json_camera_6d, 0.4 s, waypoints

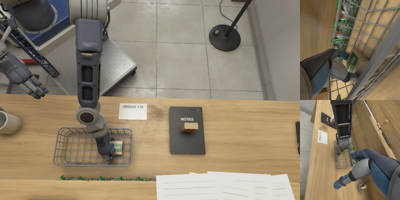R -363 -59 581, -4 31 95, 70 69 -20, 81, tips 13 -10 103, 18 89 104, 3 90 105, -11 90 102. L -158 197 768, 34 30 89, 2 -95 32, 49, tips 13 -10 105, 20 -72 105, 6 -72 105, -9 -36 47. Camera 1571, 4 -32 -95
{"right": {"position": [-0.363, -0.059, 0.581], "rotation": [0.717, -0.653, 0.245, 0.696, 0.689, -0.200], "gripper": 0.081, "thumb": [0.013, -0.010, 0.103], "index": [0.018, 0.089, 0.104], "middle": [0.003, 0.090, 0.105], "ring": [-0.011, 0.090, 0.102]}, "left": {"position": [-0.158, 0.197, 0.768], "rotation": [-0.939, 0.092, 0.332, 0.019, -0.948, 0.317], "gripper": 0.049, "thumb": [0.013, -0.010, 0.105], "index": [0.020, -0.072, 0.105], "middle": [0.006, -0.072, 0.105], "ring": [-0.009, -0.036, 0.047]}}

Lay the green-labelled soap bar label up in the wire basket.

{"right": {"position": [-0.363, -0.060, 0.581], "rotation": [0.716, -0.653, 0.246, 0.697, 0.689, -0.200], "gripper": 0.081, "thumb": [0.013, -0.010, 0.103], "index": [0.018, 0.089, 0.104], "middle": [0.003, 0.090, 0.105], "ring": [-0.011, 0.090, 0.102]}, "left": {"position": [-0.158, 0.197, 0.769], "rotation": [-0.940, 0.091, 0.328, 0.019, -0.948, 0.317], "gripper": 0.053, "thumb": [0.013, -0.007, 0.105], "index": [0.020, -0.075, 0.105], "middle": [0.006, -0.075, 0.105], "ring": [-0.009, -0.035, 0.047]}}
